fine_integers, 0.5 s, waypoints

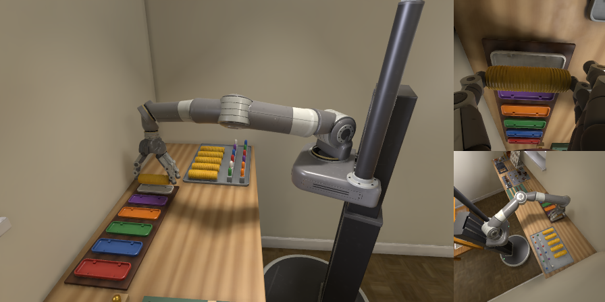R 724 258 83, -5 13 -99, -94 -35 0, 131, tips 0 -80 177, 30 95 176, 0 74 179, -30 95 176. Base. Camera 16 959 660, 41 -81 -43, -89 -45 1
72377,25793,8348,-25166,17384,1767,13109,0,-8014,17696,3035,9469,17630,0,7425,17883,-3034,9466,17631,0,0,0

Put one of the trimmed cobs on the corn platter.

72429,25748,7803,-25167,17399,1772,11636,0,-7435,17830,3034,9434,17645,0,6384,18034,-3034,9435,17645,-18,0,1
